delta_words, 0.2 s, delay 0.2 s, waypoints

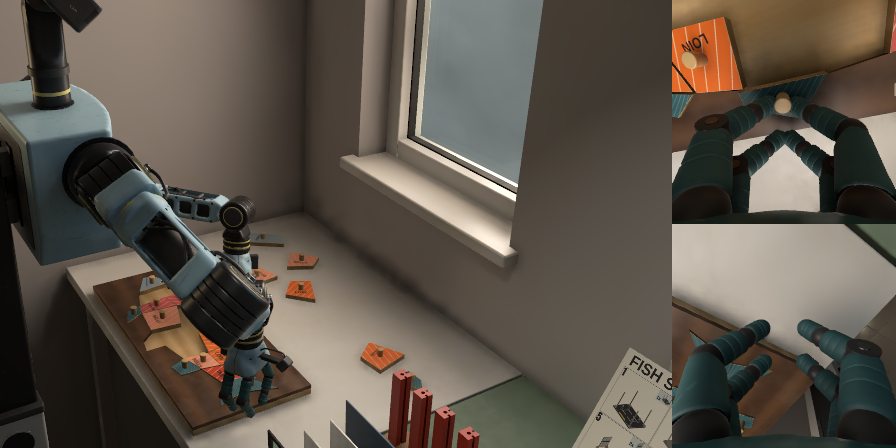R -133 974 1224, 0 100 0, -46 0 -89, 23, tips 19 -19 131, 19 20 131, -19 20 131, -19 -20 131. L -199 1004 1595, -4 99 -17, -25 15 96, 7, tips 18 10 130, 19 -13 130, -19 -5 131, -19 7 131. Base. Camera 1872, 1 44 90, 100 -3 0

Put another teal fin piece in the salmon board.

R tipaway 0 close 1t500499500i500501500m500501500r500500500 L left 1 down 6 near 3 tipaway 9 tipright 2 close 7t501494497i499512495m500513493r500487494 B500500500
